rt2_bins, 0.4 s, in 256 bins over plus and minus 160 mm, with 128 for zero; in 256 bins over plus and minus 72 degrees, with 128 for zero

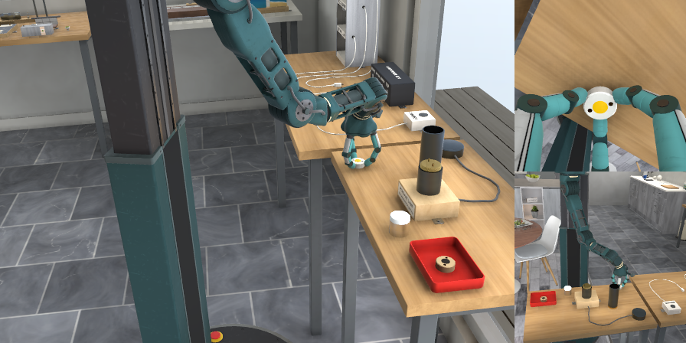R 349 374 818, 0 0 -100, 42 -91 0, 34, tips 0 -26 152, 22 13 151, -21 12 151. Base. Camera 366 -1100 1579, -18 86 -47, 98 18 -5

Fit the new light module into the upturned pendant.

0 133 123 181 143 119 117 222 128 128 128 128 128 128 128 128 128 128 128 128
